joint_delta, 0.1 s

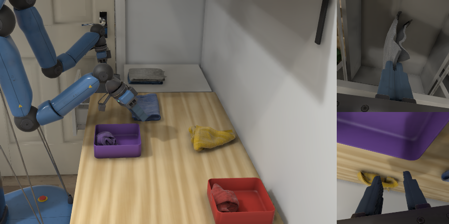R joints -5 3 124 -4 -89 -20, 552 -187 883, 62 -1 -78, -32 91 -26, 37. L joints 45 13 106 8 -114 -42, 407 498 811, 15 -3 -99, 2 100 -3, 4. Torso joints 591. Base. Camera 453 -1630 1590, 13 89 -43, 99 -12 3

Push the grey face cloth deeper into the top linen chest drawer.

L521526504510493485496 B500500500
